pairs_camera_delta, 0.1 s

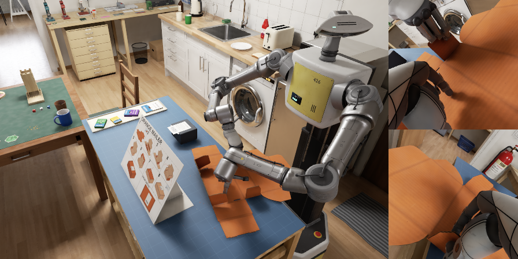R 211 134 1411, 3 79 61, 35 56 -75, 0, tips 18 40 123, 19 59 123, 7 49 67, -11 46 60. L 146 263 1289, 1 80 60, -7 60 -80, 55, tips 11 -2 134, 16 -98 136, 7 -47 80, -11 -44 72. Base. Camera 992, -1 -81 -59

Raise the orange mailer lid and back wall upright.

R: position x=-3 y=+1 z=-1 rotation rx=-4.1 ry=-5.7 rz=+10.0 grip=+9 thumb thumb_x=-1 thumb_y=-7 thumb_z=-1 index index_x=-1 index_y=+9 index_z=+0 middle middle_x=+0 middle_y=-2 middle_z=+7 ring ring_x=+0 ring_y=-1 ring_z=+5 | L: position x=+1 y=+15 z=+10 rotation rx=-0.5 ry=+0.1 rz=-0.3 grip=-1 thumb thumb_x=+0 thumb_y=-2 thumb_z=+0 index index_x=+0 index_y=-1 index_z=-1 middle middle_x=+0 middle_y=+0 middle_z=+0 ring ring_x=+0 ring_y=+0 ring_z=+0 | base forward=+0 left=+0 turn_left=+0.0
